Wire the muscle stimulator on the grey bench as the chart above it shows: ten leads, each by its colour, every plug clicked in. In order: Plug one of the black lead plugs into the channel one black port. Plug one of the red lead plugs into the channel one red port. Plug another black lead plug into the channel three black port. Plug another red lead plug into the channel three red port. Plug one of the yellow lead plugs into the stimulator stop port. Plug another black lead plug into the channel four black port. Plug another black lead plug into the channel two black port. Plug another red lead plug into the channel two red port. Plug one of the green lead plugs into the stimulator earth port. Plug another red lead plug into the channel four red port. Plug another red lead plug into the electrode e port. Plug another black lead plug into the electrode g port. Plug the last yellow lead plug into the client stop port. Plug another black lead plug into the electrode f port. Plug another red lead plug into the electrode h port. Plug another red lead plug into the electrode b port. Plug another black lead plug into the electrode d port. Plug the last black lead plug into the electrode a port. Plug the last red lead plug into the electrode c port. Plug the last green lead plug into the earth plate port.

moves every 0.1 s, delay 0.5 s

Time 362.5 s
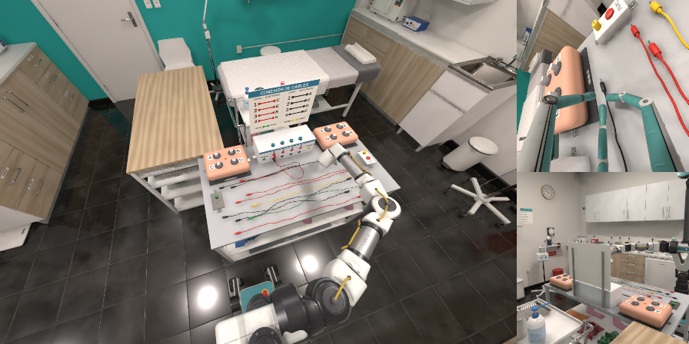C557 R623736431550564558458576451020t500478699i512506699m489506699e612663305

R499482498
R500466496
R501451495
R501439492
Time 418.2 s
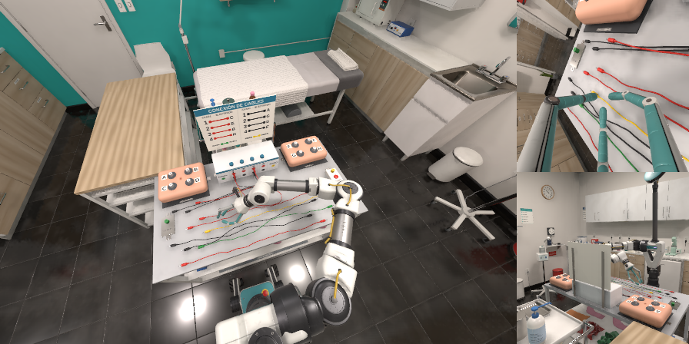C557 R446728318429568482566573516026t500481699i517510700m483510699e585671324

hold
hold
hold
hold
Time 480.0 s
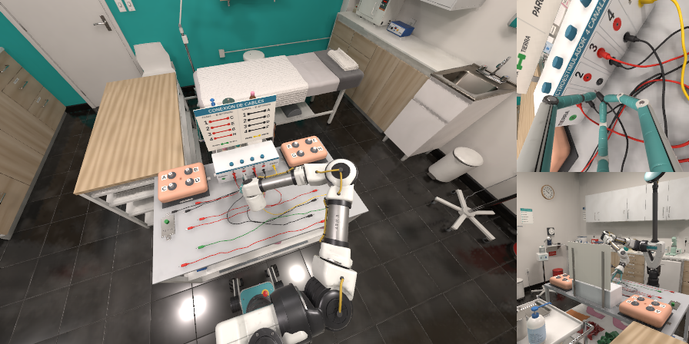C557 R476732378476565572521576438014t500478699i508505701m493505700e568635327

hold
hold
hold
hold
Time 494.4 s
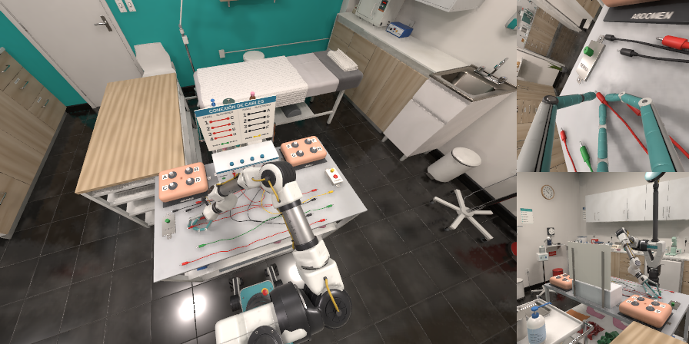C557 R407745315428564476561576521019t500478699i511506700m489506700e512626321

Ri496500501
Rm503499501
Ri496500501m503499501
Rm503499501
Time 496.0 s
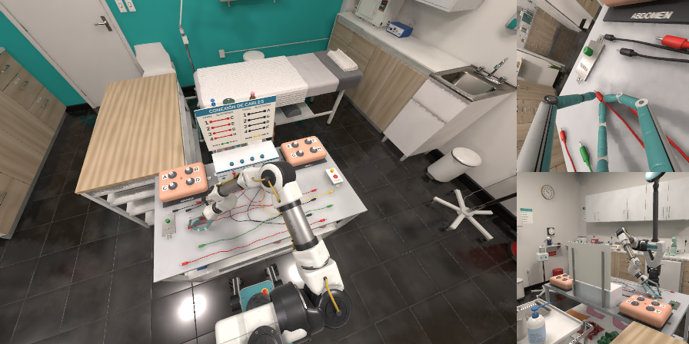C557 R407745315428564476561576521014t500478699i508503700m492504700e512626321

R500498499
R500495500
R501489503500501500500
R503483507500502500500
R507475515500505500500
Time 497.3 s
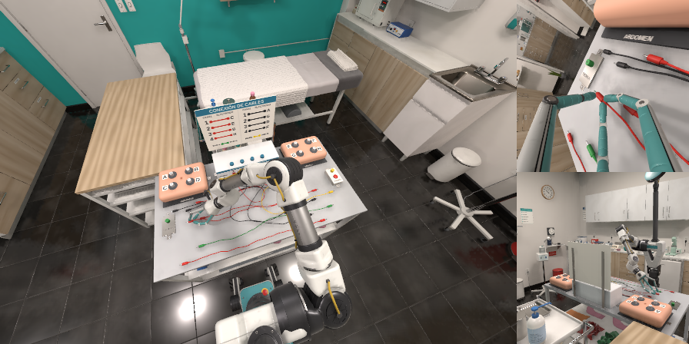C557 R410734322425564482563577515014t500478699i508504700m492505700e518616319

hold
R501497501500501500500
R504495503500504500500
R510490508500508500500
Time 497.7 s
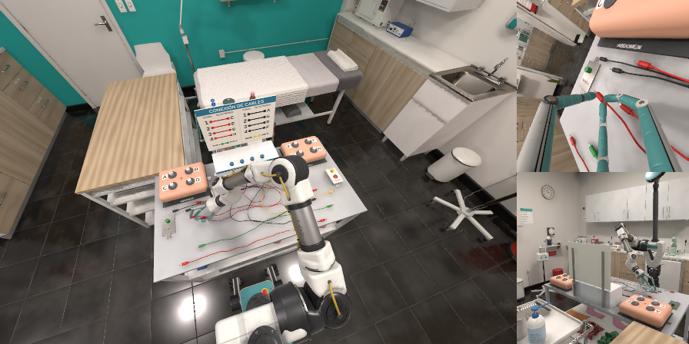C557 R411732324425564486563577512014t500478699i508504700m492505700e520615318

R516484514500514500500
R523479520500518500500
R529477523500522500500
R533476525500524499500
R535478525500524499500e552498504
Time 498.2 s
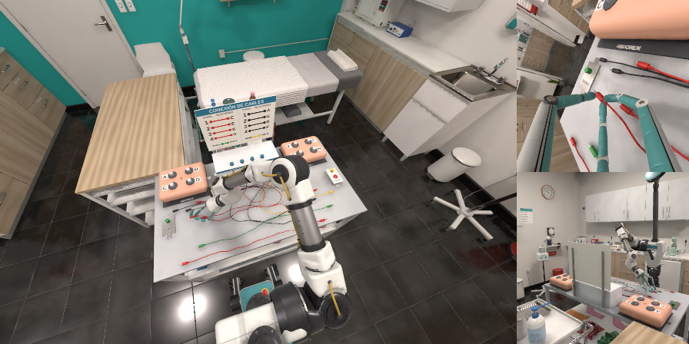C557 R412731325424564488563577510014t500478699i508504700m492505700e522614318

R536480525500524499500e553505505
R537482526500525500500e553511506
R538484526500525500500e550514505
R538485525501525500500e544513503
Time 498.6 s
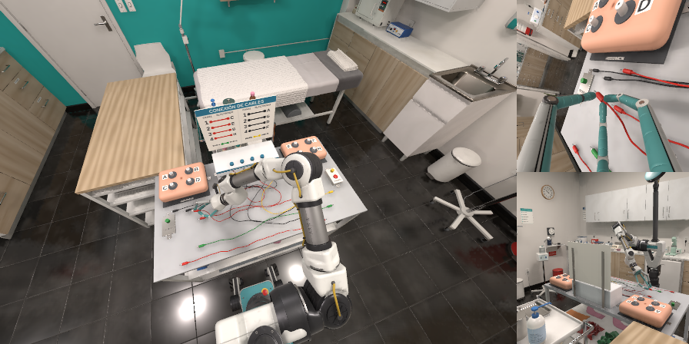C557 R420725333423564504564577497014t500478699i508504700m492505700e536610319

R538488525501525499500e537513502
R538490526501525499500e530510500
R538492526500525500500e525508499
R539494526500525500500e521507499
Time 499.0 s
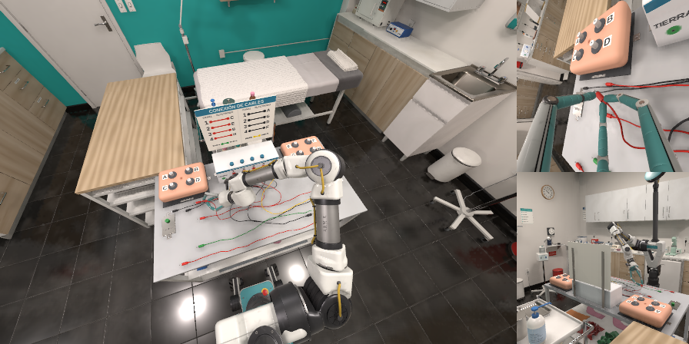C557 R432719343427564524561576479014t500478699i508504700m492505700e553613321

R539496526500525500500e515506499
R539499526500525499500e510506500
R537503527501525499500e505506502
R536507528501525499500e501508504
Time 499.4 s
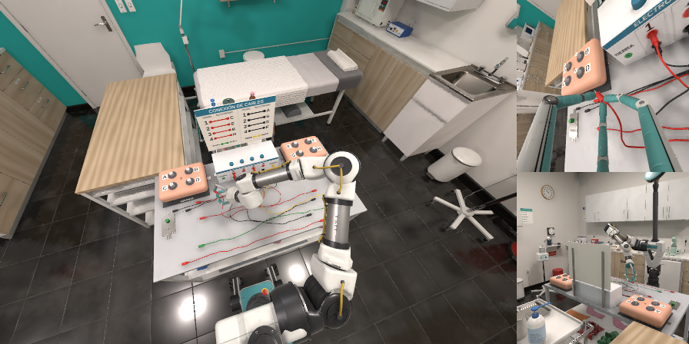C557 R445715354437565544553576463014t500478699i508504700m492505700e564616321

R535512528501524500500e498512506
R533518528500523500500
R528522527500519500500
R523525525500514499500
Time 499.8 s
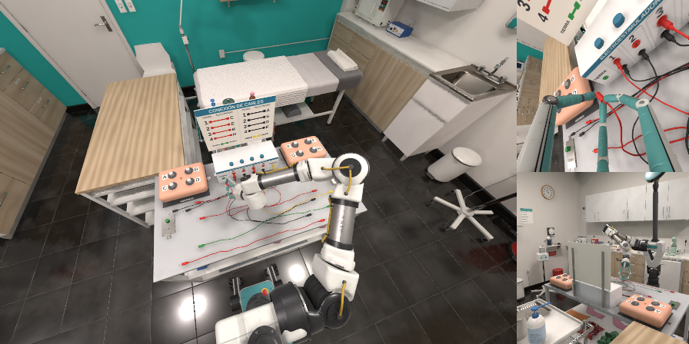C557 R459714364452565559540576450014t500478699i508504700m492505700e568618321

R517523520501509499500
R511519514e498513506
R506512508
hold
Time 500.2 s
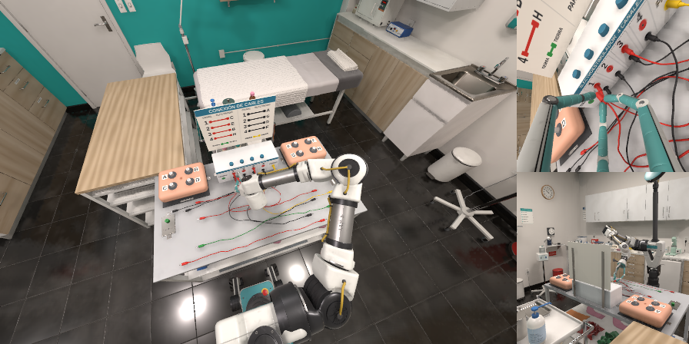C557 R471719374469564570526576441014t500478699i508504700m492505700e567622323

R500502500
hold
hold
hold
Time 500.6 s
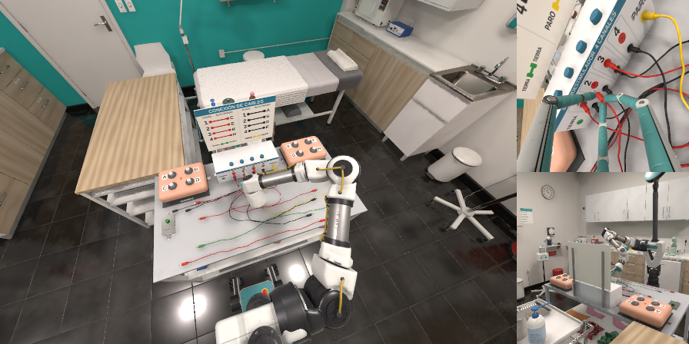C557 R477726381477564573520576439014t500478699i508504700m492505700e566626325

hold
hold
hold
R499498498
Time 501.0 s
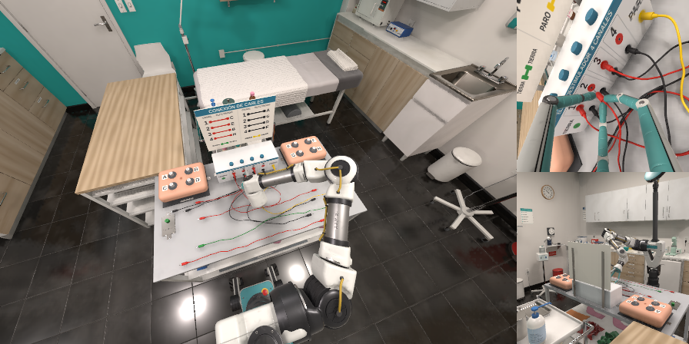C557 R478728382477564573520577439014t500478699i508504700m492505700e566627326

hold
hold
R499498499
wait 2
R499498500499500500500
R499497501498500500500
R499496503
R498496505498499500500e507505500
R497497506e507511502
R497499506e508514503
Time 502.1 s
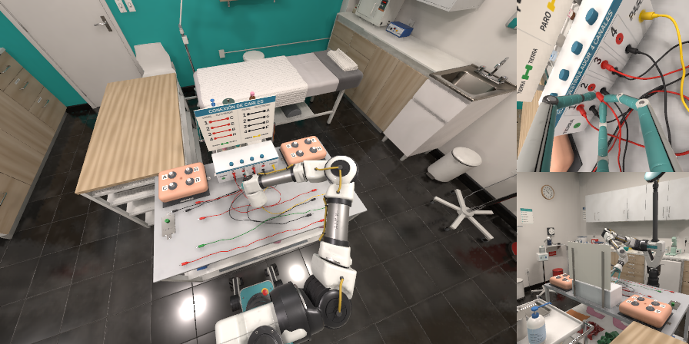C557 R478727382477564573520576439014t500478699i508504700m492505700e566627326

R498501505e505512503
R497501503e500509503
R497502502e499505502
R497502502e499505502
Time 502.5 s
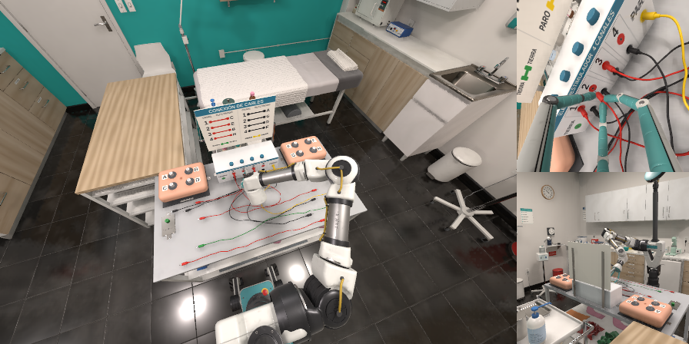C557 R477727383476566571520575437014t500478699i508504700m492505700e567627326

R497501503
R498499503
R498498504
R498497504
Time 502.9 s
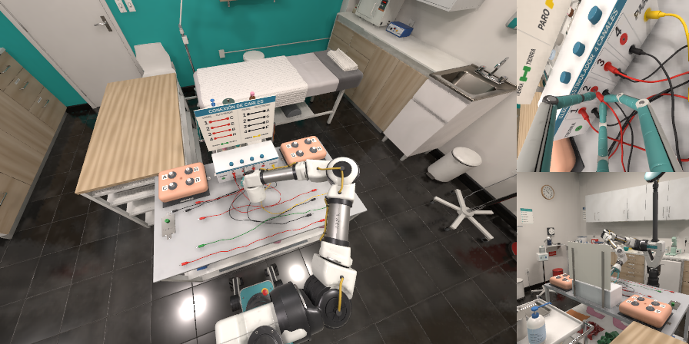C557 R476727385476566571521575437014t500478699i508504700m492505700e568630326

hold
hold
hold
R498497502
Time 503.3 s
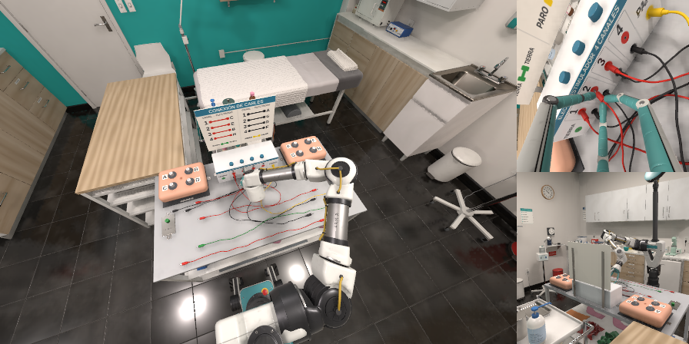C557 R476728387476566571521575437015t500478699i508505700m492506700e567631327

R498496504
R498495506
R497495507
R497495508
R496495509
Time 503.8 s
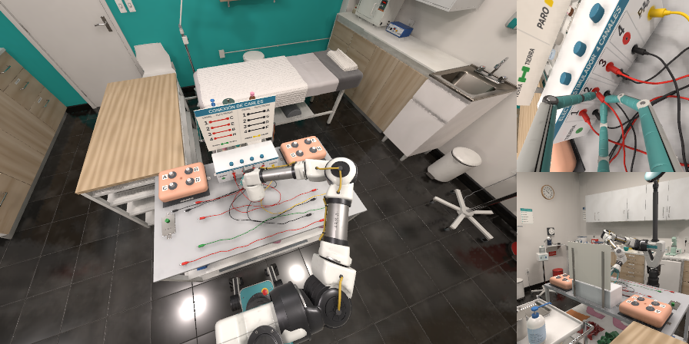C557 R476728387476567571521575437016t500478699i508507700m492507700e567631327

R496495510i495497498
R496495511i495495498m506496498
R496495512i494493498m505494498
R496496512i494491498m504492498
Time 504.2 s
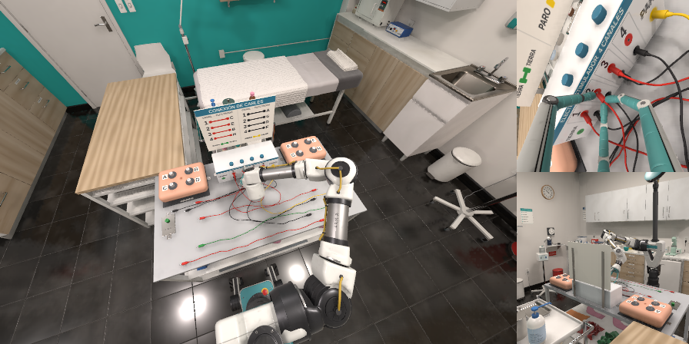C557 R475727389476567571521574436017t500478699i508508700m492508701e567631327

R496497510i494490498
R497496508502500500500i497493499
hold
hold
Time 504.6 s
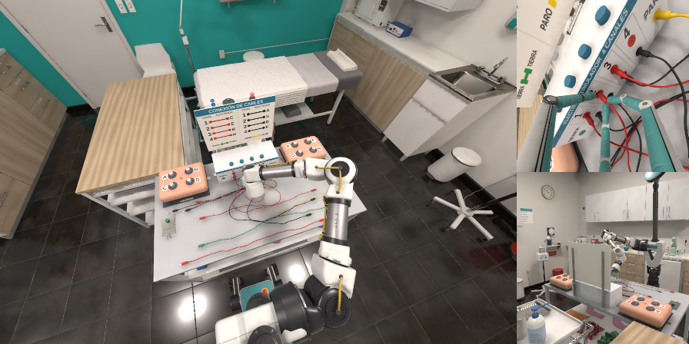C557 R474726390476567570521574436022t500478699i509513700m493513701e567631328

R498497506t500499500i498496499m502495499
R499498504i500499500m500499500
R500500501i501499500m499500500
R501501496t500497500i501499500m498499500e500500500
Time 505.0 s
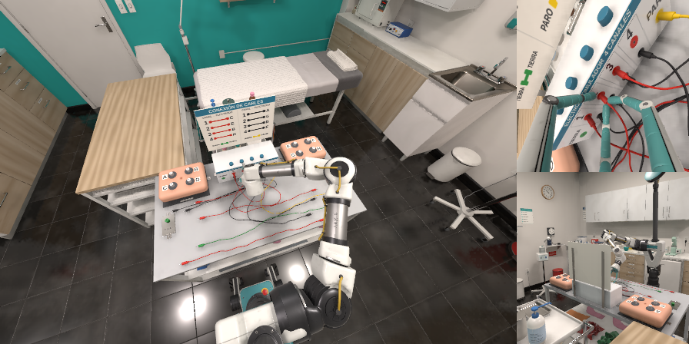C557 R474726392477567570521574436023t500479699i509514701m492513700e566631328

R502501492t500496500i502499500m498499500
R504498487
R506493482500501500500m498500500
R510486478500502500500t500501501i506499500m494499500
R516480473500506500500t500503500i506497499m494497499
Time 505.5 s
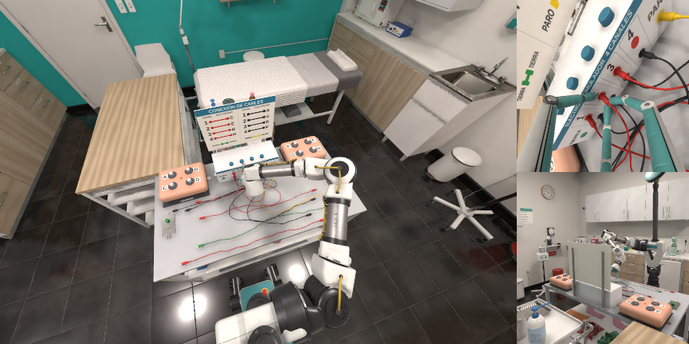C557 R474726391476567571521575437025t500479699i509515700m491515700e566631327

R525476470500511499500t500504500i504496499m495497499e512484490
R535476468500517499500t500504500m498497499e510484490
R542479467501522499500e508484491
R548484469501525499500i500499500e508489493
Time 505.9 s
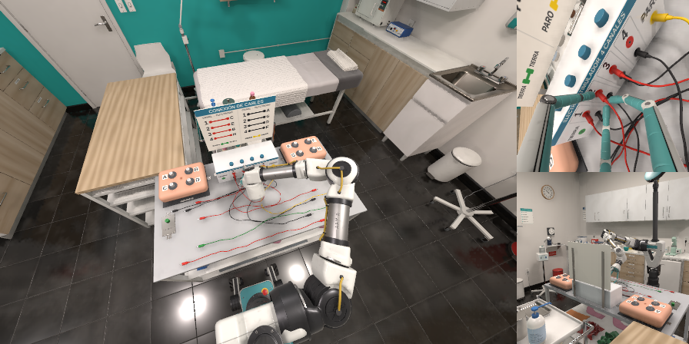C557 R477725386477566571520575437029t500476699i512514701m488514700e569629326

R552488470501526499500e507492494
R554492473500527499500e508495495
R555495474500527499500e509496495
R556499475500527499500e510499496
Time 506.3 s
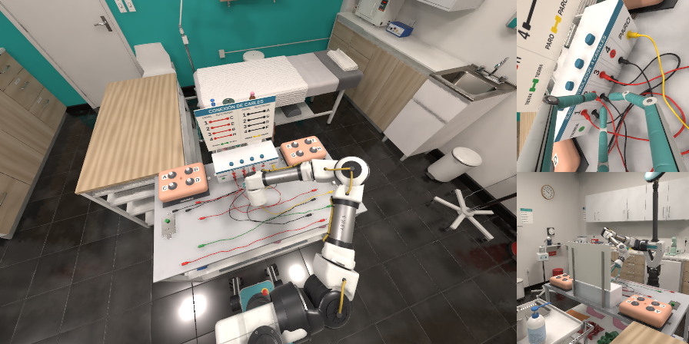C557 R488717377489566574510575435027t500481699i516511700m483510699e573624322

R556501477500527499500
R556502478501527499500
R556504478501527499500
R556506479500527499500e517510497
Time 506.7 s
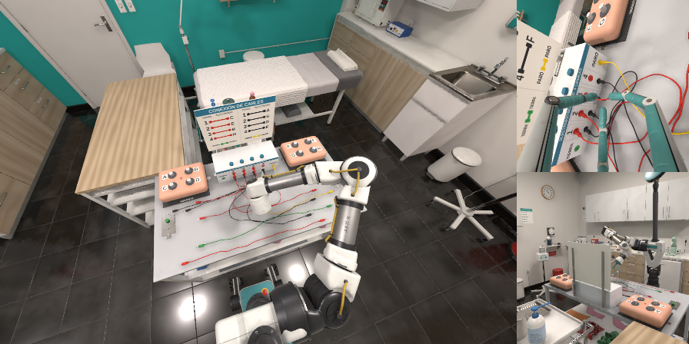C557 R506715368510566575491575435026t500481699i517510700m483510699e575621321

R557507480500527499500e519512496
R556509481500527499500e522511495
R556511481500526499500
R556514482500526499500
